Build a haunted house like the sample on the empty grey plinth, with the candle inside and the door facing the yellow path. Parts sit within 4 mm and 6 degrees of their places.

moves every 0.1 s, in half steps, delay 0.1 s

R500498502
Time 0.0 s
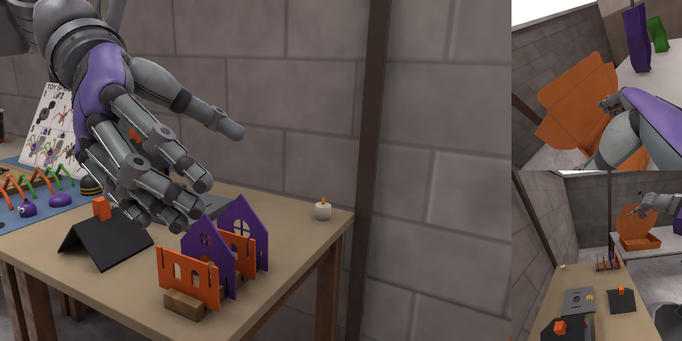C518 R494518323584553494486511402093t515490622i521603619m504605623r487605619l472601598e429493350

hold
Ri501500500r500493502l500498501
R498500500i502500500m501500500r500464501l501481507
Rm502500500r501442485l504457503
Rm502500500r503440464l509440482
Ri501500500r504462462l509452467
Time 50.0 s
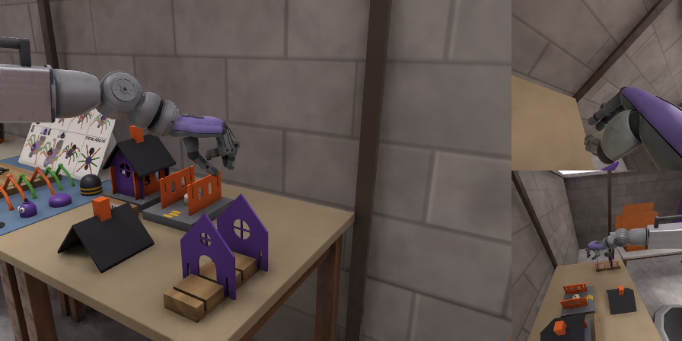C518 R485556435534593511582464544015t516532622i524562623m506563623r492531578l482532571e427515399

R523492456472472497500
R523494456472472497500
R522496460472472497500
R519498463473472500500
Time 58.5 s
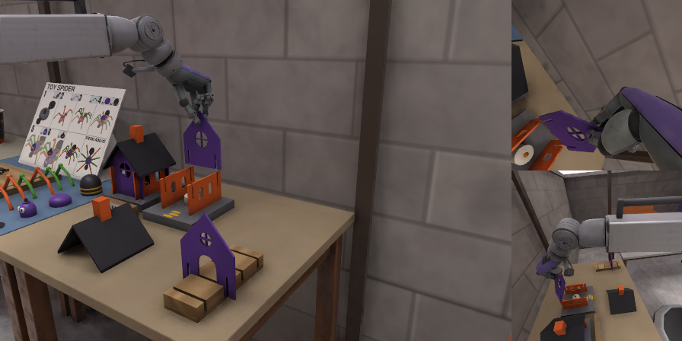C518 R466544494530594483546502589000t516541622i520556621m503555623r492531578l482532571e426496457

R500510498
R499510498
R499508498
R499506498
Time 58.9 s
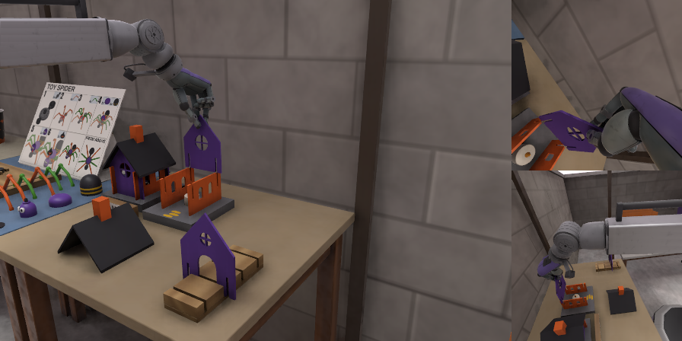C518 R466546494530594483546502589000t516541622i520556621m503555623r492531578l482532571e426498457

R499504498
hold
hold
hold
R500506500
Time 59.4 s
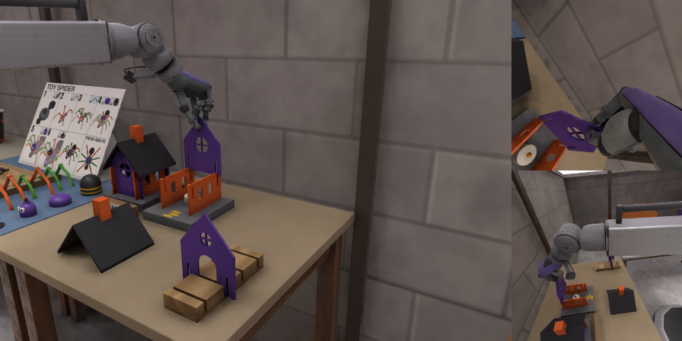C518 R466547494530594483546502589000t516541622i520556621m503555623r492531578l482532571e426499457

R500518500
R499530498
R499534498
R499536498
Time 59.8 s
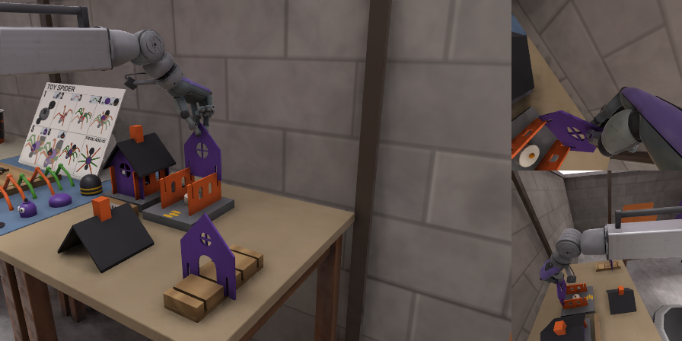C518 R466553494530594483546502589000t516541622i520556621m503555623r492531578l482532571e426503457

R499536498
R499534498
R499532498500502500500
R500528500
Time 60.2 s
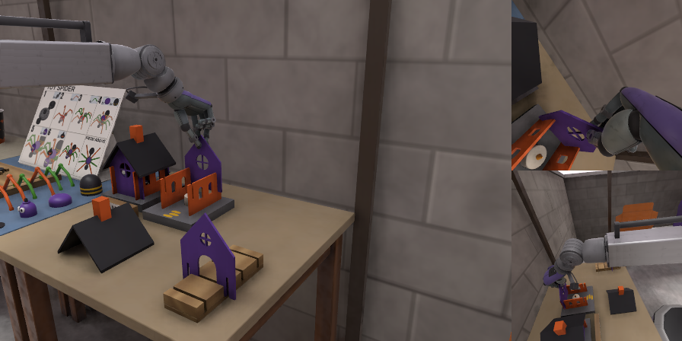C518 R466560494530594483546502589000t516541622i520556621m503555623r492531578l482532571e426510457

R498522500
R499514498
R499510498
hold
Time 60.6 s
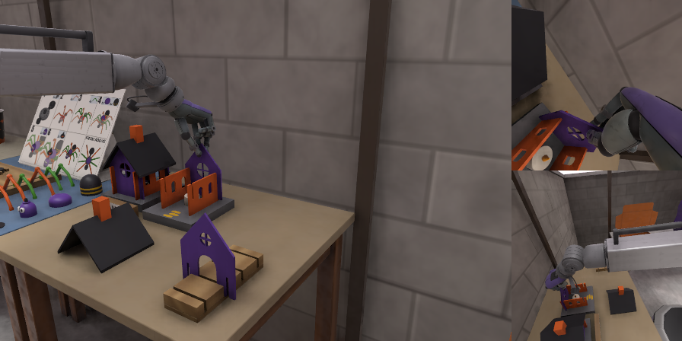C518 R466564494529594482546502589000t516541622i520556621m503555623r492531578l482532571e425513457

hold
hold
Rt500502499i500494498m501499499
Rt500501500i500498500m500499500
Rt500501500i500501500m499500500
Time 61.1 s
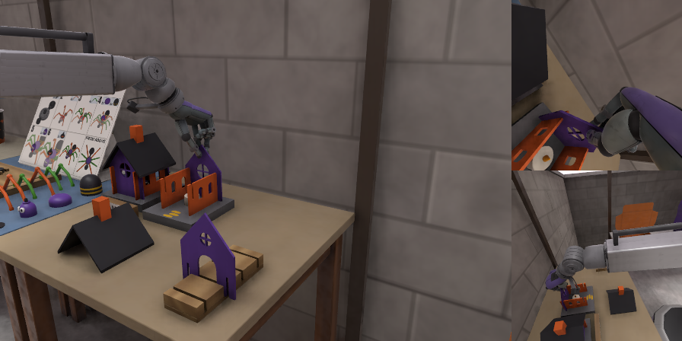C518 R466565494529594482546502589000t516540622i521555621m504555623r492531578l482532571e425514457

Rt500501499m499501500
Rt500500499i500501500
Ri500501500m500501499
Rt500497500i499503501m500503500
Rt500493500i500507501m501505500
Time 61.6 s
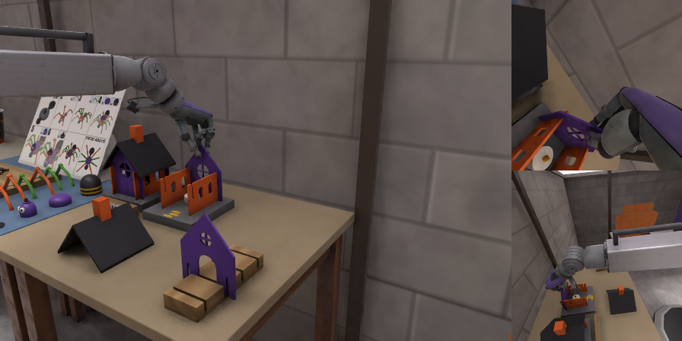C518 R466565494529594482546502589004t516538622i520558622m503557622r492531578l482532571e425514457

Rt500494500i502507501m502505501
Rm502503500
R500494498i503501500m502501500
R499486498
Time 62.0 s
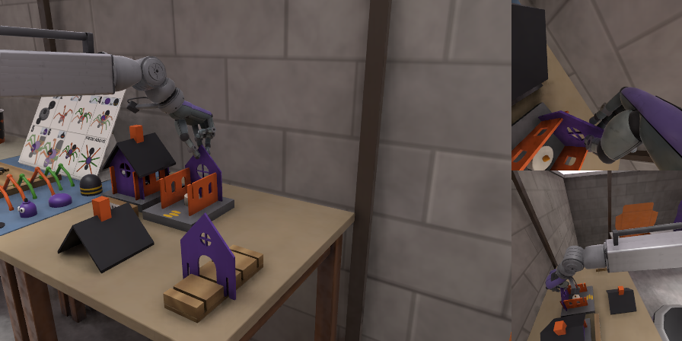C518 R466564494529594482546502589015t515533622i523564623m505562623r492531578l482532571e425513457

R499470498i501498500
R499452498
R499430494m501501500
R501410486500500498500
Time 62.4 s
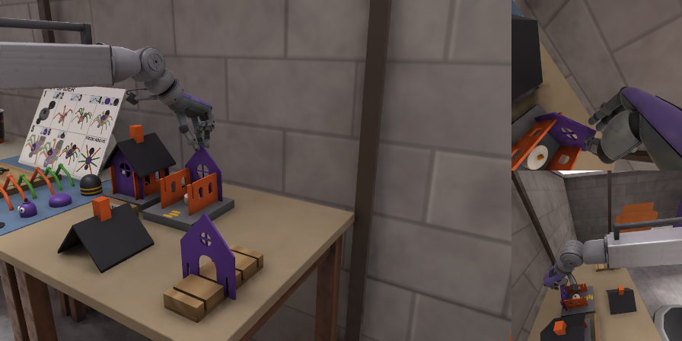C518 R466556494530594482546502589015t515533622i524563623m506562623r492531578l482532571e425506457

R504402466503500497500
R506402440503500495500
R510416416503502495500
R512436398503502497500
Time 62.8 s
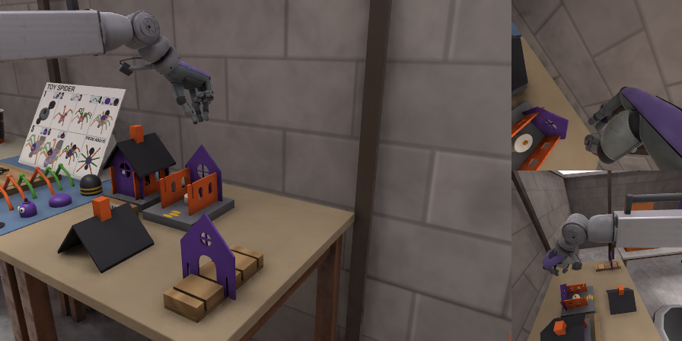C518 R467538484532593484547499588015t515533622i524562623m507563623r492531578l482532571e424491447

R516458387503502497500
R518474381503502497500
R519490377503504497500
R517502377503504497500
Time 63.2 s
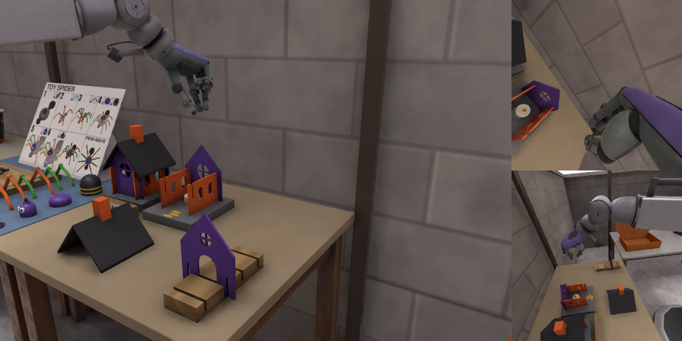C518 R471532461534593486548495588015t515533622i524562623m507563623r492531578l482532571e425487424

R517512377
R518520379500502498500
R520530381
R517536383500504500500
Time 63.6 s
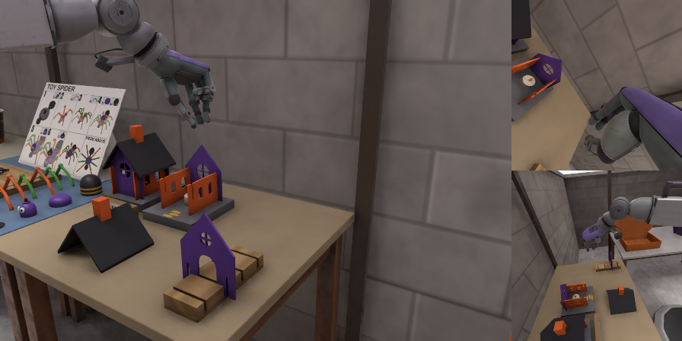C518 R474536437536593487549493587015t515533622i524562623m507563623r492531578l482532571e425492403

R519540385
R516546389
R517552395498502501500
R515552403498504501500
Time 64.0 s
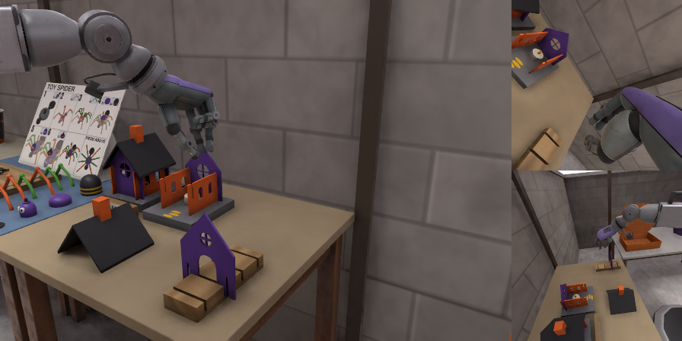C518 R477545414535593487550493586015t515533622i524562623m507563623r492531578l482532571e427499383

R513548419498504501500
R511542435497502503500
R507534454497502503500
R504524472497502503500
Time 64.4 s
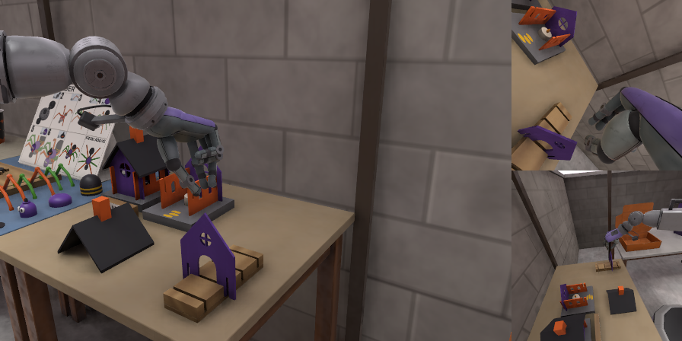C518 R480554400533593485552495585015t515533622i524562623m507563623r492531578l482532571e429506372

R501514488
hold
hold
R498498500
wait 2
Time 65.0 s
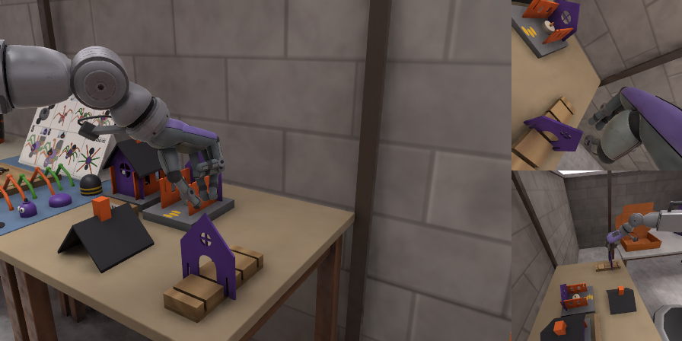C518 R480556398532593484553496585015t515533622i524562623m507563623r492531578l482532571e429508371

hold
hold
R500500502
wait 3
R498508500
R498522500
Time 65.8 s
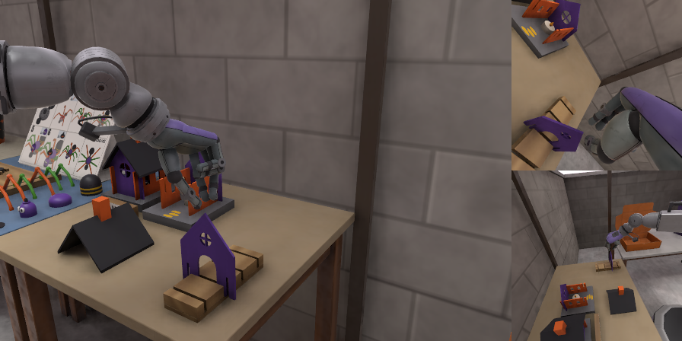C518 R480556399532593484553496585015t515533622i524562623m507563623r492531578l482532571e429508372

R498534500
R498540500
R500536500
R498530501
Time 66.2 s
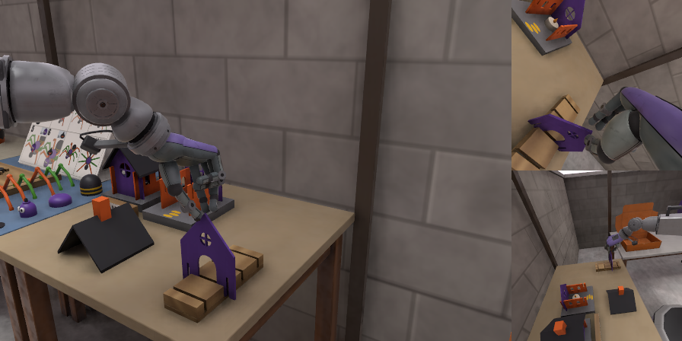C518 R480563399532593484552496585015t515533622i524562623m507563623r492531578l482532571e429514372

R498522501
R498514500
hold
hold
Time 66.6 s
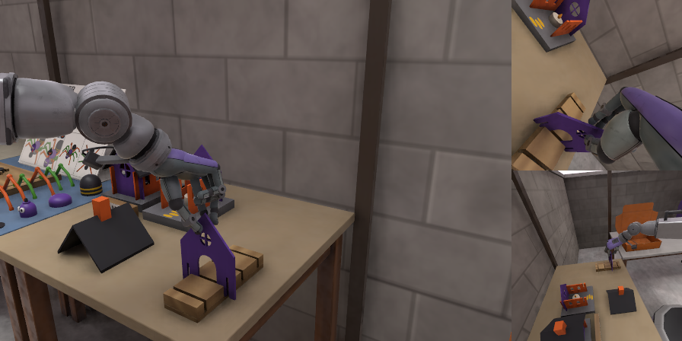C518 R480568399532593484553496585015t515533622i524562623m507563623r492531578l482532571e429517372

hold
Rt501510499i498492498m498497500
hold
Rt501509499i498492498m498496500
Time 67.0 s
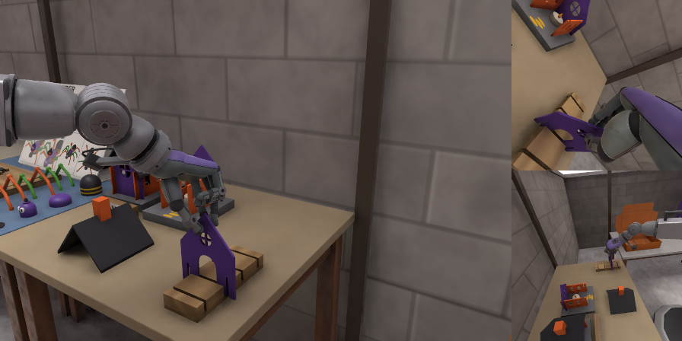C518 R480568399532593484553496585005t516539621i522557622m505561623r492531578l482532571e429517372

Rt500505499i499494498m499496500
Rt501508498i499493498m499496500
Rt501511496i499492497m500495499
Rt501513495
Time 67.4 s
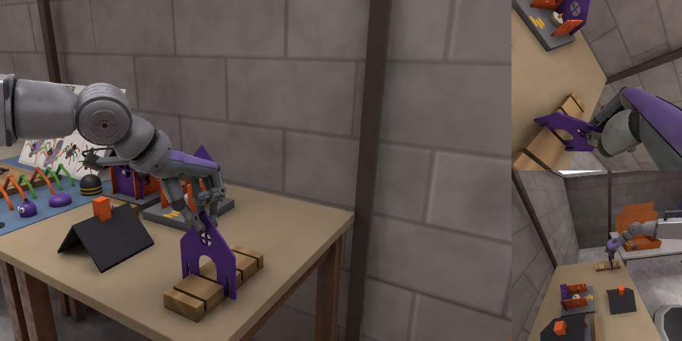C518 R480568399532593484553496585000t516541622i521556621m504557623r492531578l482532571e429517372

Rt501514495m501494498
Rt501515494m501493497
Ri499494498
hold
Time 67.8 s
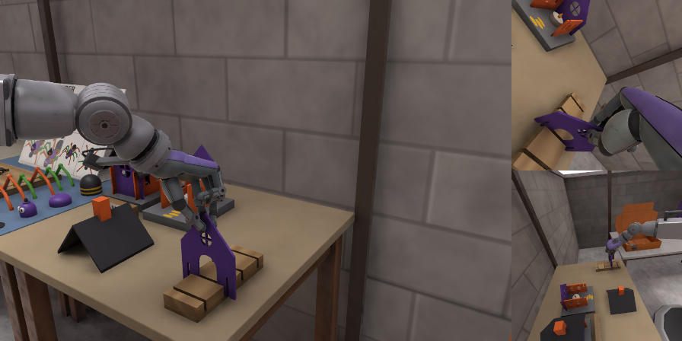C518 R480568399532593484553496585000t516542622i521556621m505556623r492531578l482532571e429517372

hold
R500494502
R500488502
R498474500
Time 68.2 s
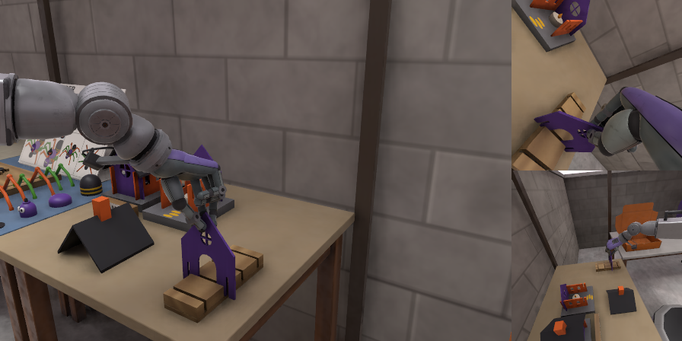C518 R480567399532593484552496585000t516542622i520557621m505556623r492531578l482532571e429516372

R498462500
R498448501
R496440509
R490430526
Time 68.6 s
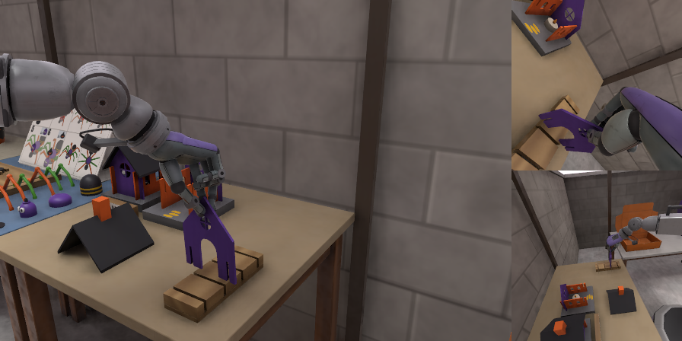C518 R480558399532593484553496585000t516542622i520557621m505556623r492531578l482532571e429509372

R483428545
R476432568
R470438585500498500500
R467450597
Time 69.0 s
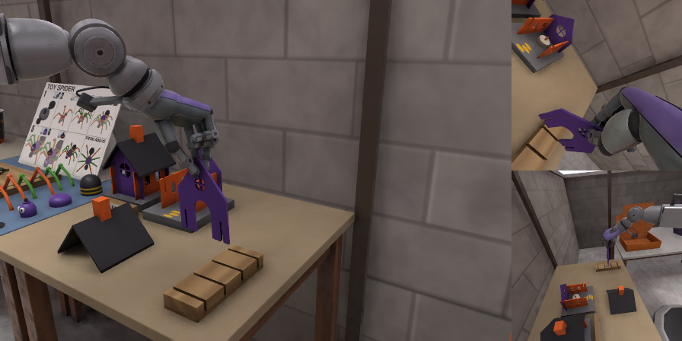C518 R475544412532593484552497585000t516543622i520557621m505556623r492531578l482532571e426498383

R464460602
R461470606
R460478608500498500500
R460486608
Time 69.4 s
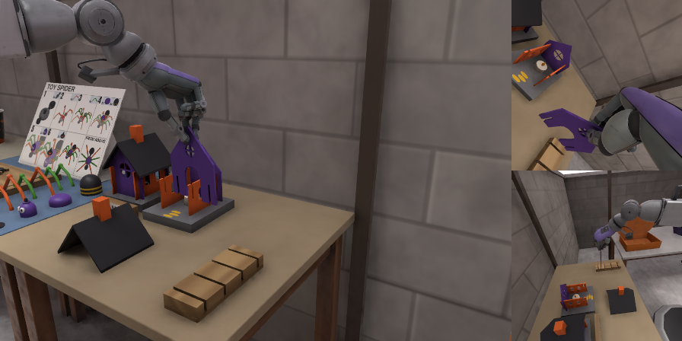C518 R469538430532593484552497585000t516543622i520557621m505556623r492531578l482532571e422493396

R460490610
R458498607502498500500
R459504605
R463510598
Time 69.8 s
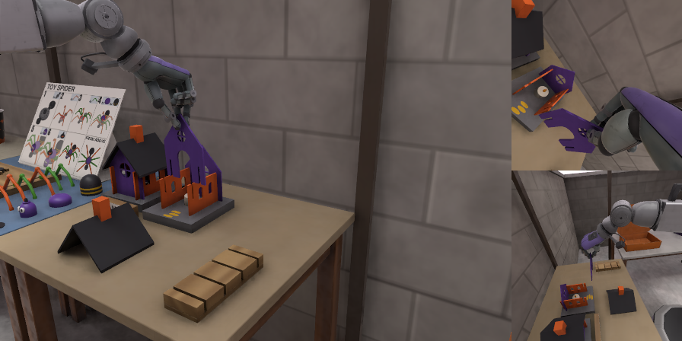C518 R460538455532593484551497586000t516543622i520557621m505556623r492531578l482532571e415492420

R466514591502498499500
R470516573
R477516556
R485512536500498500500
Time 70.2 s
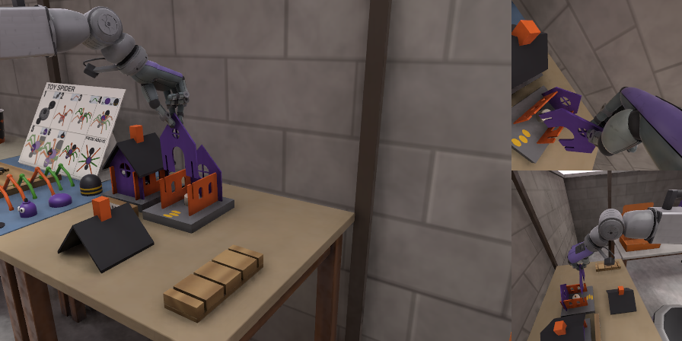C518 R455541471533593485550496586000t516543622i520557621m505556623r492531578l482532571e411495433

R491510520
hold
hold
hold
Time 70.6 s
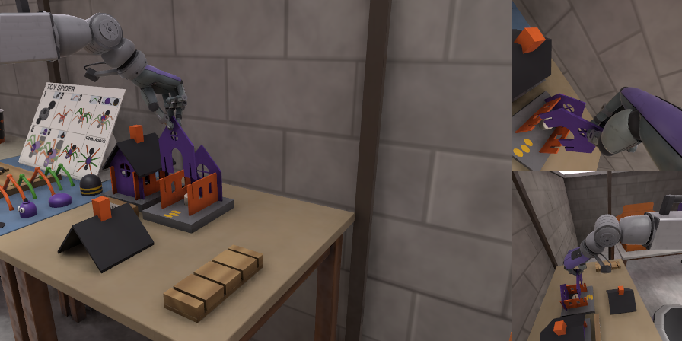C518 R454542474533593485550497587000t516543622i520557621m505556623r492531578l482532571e410496436

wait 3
R500498498
hold
hold
R499498498
hold
R499498498500498500500
R499500498495488503500
R500500498492480506500
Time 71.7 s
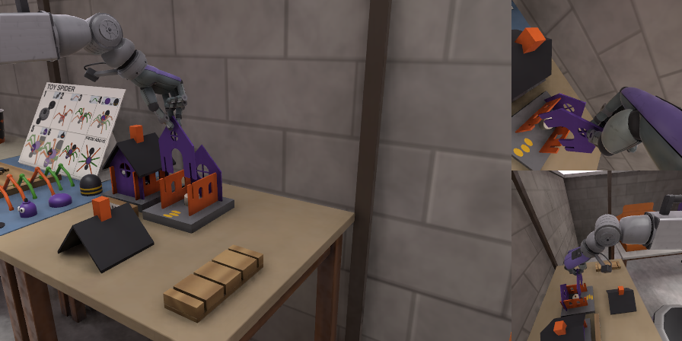C518 R454543473533593485547498588000t516543622i520557621m505556623r492531578l482532571e411496436

R500502498495484505500
R500504498
R499508498
R499508498
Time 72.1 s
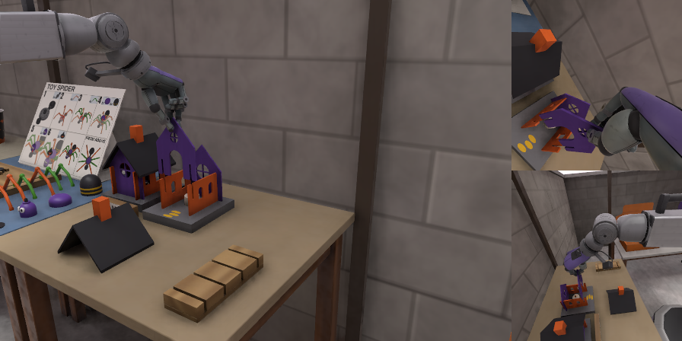C518 R454544473532594485541501591000t516543622i520557621m505556623r492531578l482532571e413496435

R499510498
R500510498
R500510498
R500508498
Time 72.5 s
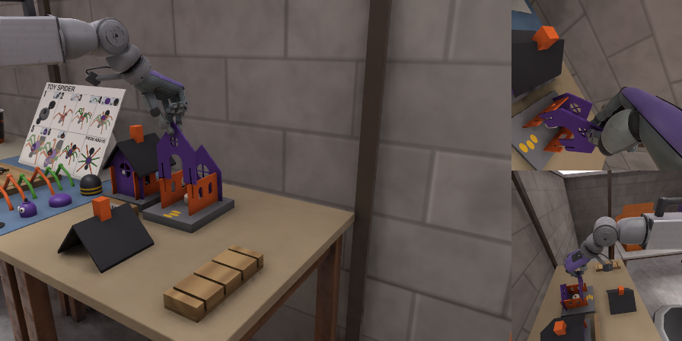C518 R454546473532594485541501591000t516543622i520557621m505556623r492531578l482532571e413498435

hold
hold
hold
R498508500
R498518500498500500500
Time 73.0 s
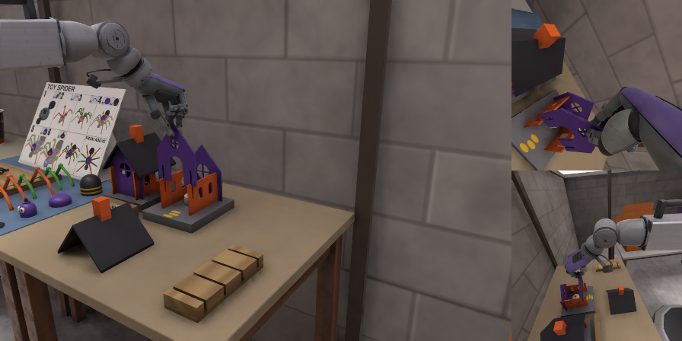C518 R454547473532594485541501591000t516543622i520557621m505556623r492531578l482532571e413499435

R499528498
R499534498
R499538498
R498538500
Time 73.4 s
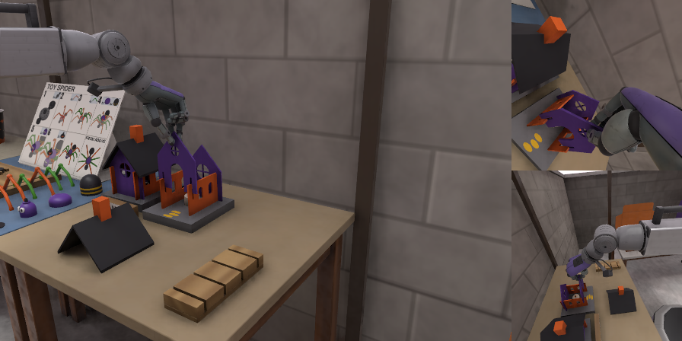C518 R454553473532593484541502591000t516543622i520557621m505556623r492531578l482532571e413505435

R498536500
R499534498
R499528498
R500520498
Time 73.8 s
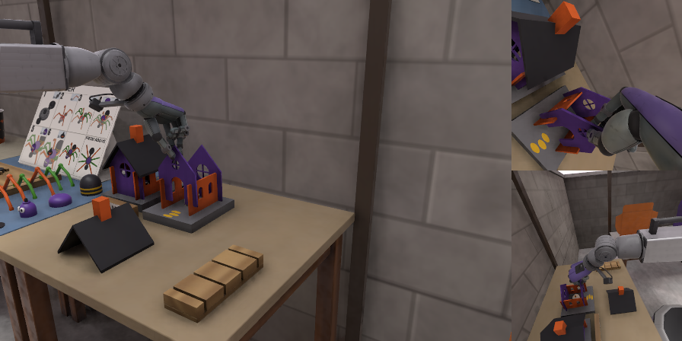C518 R454561473532593484541502591000t516543622i520557621m505556623r492531578l482532571e413511435

R499516498
R500510498
hold
R500500500
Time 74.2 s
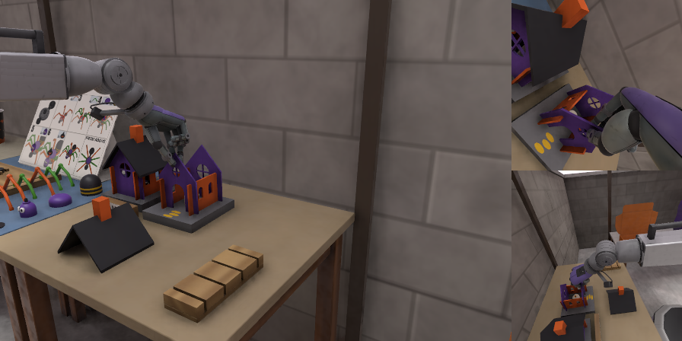C518 R454564473532593484541502591000t516543622i520557621m505556623r492531578l482532571e413513435

hold
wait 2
Rt499501499i501498499m500499499
Rt499500500i500499500m500499500
Rt500499500i500501500m500501500
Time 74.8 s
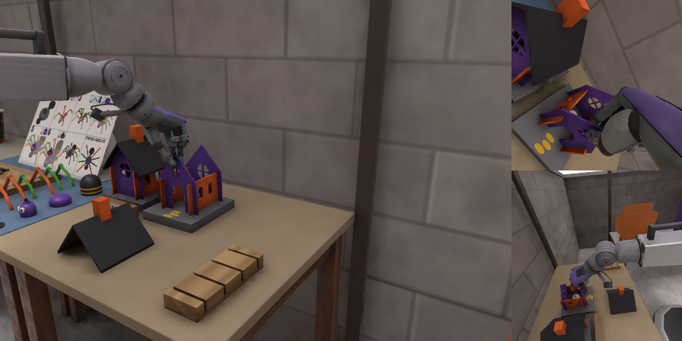C518 R454564473532593484541502591001t516541622i521558621m505556623r492531578l482532571e413513436

hold
R499498498i500501500m500501500
Rt500499500i499501500m500501500
Rt500496500i499504500m500504500
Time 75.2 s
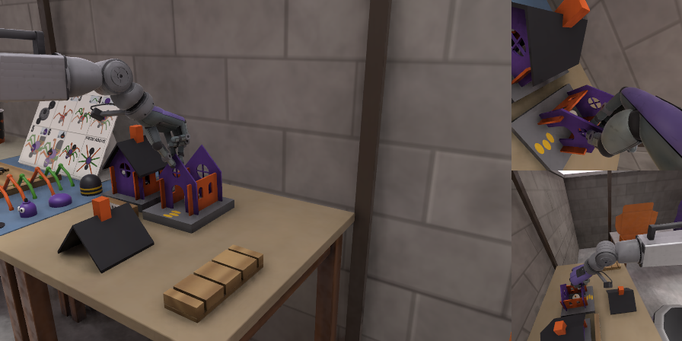C518 R454564473532593484541502591003t516541622i520559622m505558623r492531578l482532571e413513436

hold
Rt500495500i501504501m500504500
Rt499495500i503504501m501502500
R500494498t499493500i503508501m501505500
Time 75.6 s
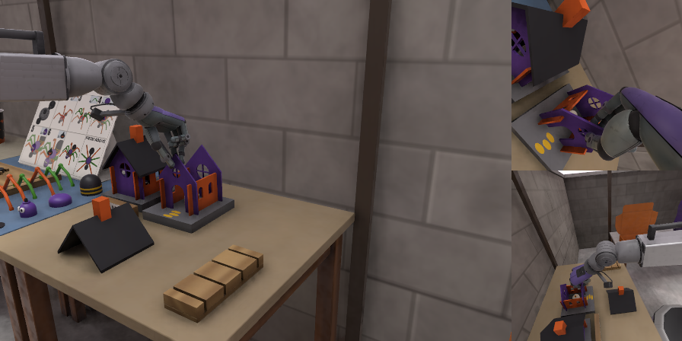C518 R454564473532593484541502591013t516535622i521564623m505562623r492531578l482532571e413513435

R500490498t500491500i502511501m501507500
R500482500t500490500i501511500m501509500
R498476500i501506500
R499470498i501502500
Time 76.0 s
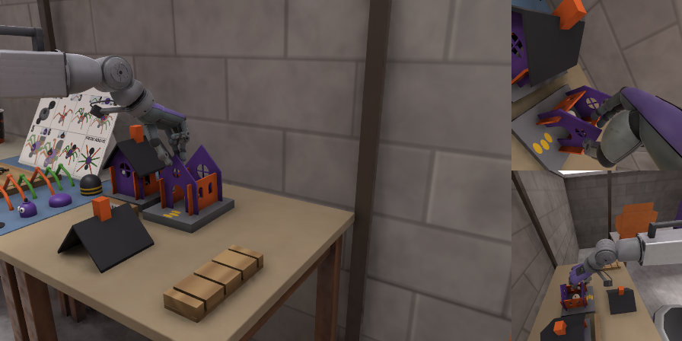C518 R454561473532593484541502591034t515525622i523576623m506571623r492531578l482532571e413511436

R499464498502500500500i501499500
R499458498504502499500i500498500
R497454495509506496500i500497500
R496454493514512495500i500497500
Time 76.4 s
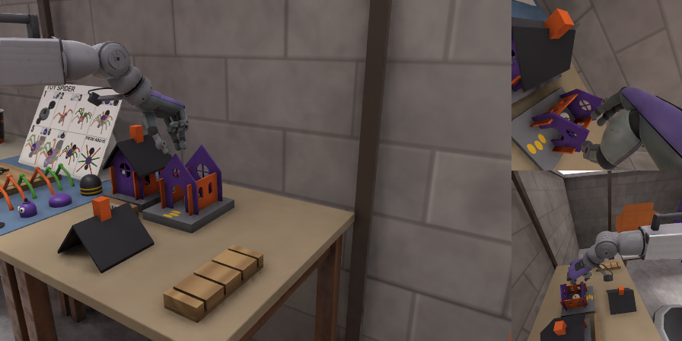C518 R453554473533594486542499591035t515523622i524575623m506572623r492531578l482532571e412505434

R493454488520520494500
R486460480523526497500
R480466473525530498500i500499500
R477476468527532500500
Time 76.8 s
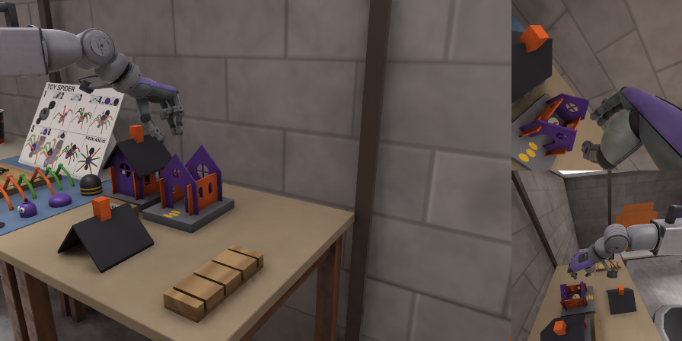C518 R451546470533594495556485581034t515523622i524573623m506572623r492531578l482532571e405502429

R474486463527532500500
R472496461526532502500
R470502462524530502500
R472506463524530504500
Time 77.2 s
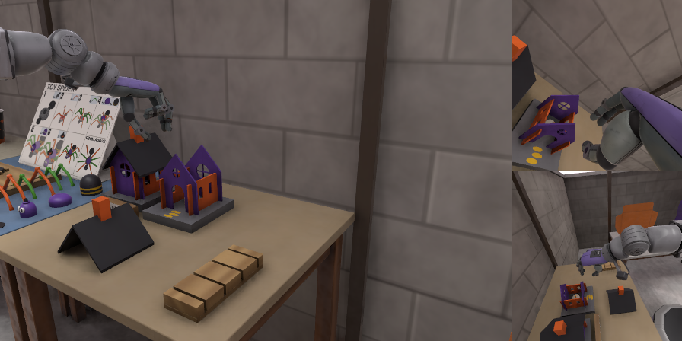C518 R446544463532594505572472563034t515523622i524572623m506572623r492531578l482532571e396504421

R472510463524530504500
R474512463523530506500
R474516463523530507500
R474516463523530507500
